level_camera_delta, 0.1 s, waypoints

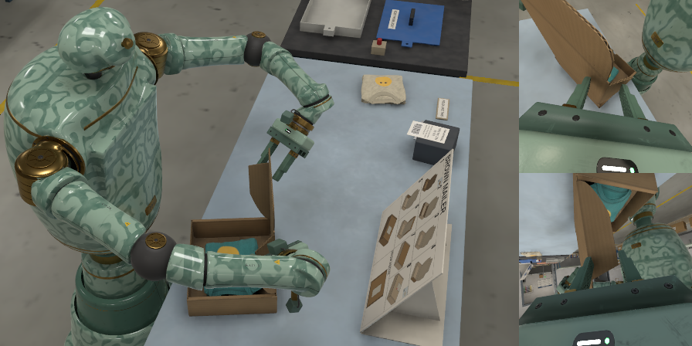R -2 1127 1009, -38 56 74, -88 4 -48, 46. L 9 1121 1284, -56 66 -50, -64 4 77, 53. Base. Camera 1366, -1 66 75, 100 1 0

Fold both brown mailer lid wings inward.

R499500500501500501500 L500501499500500500499 B500500500
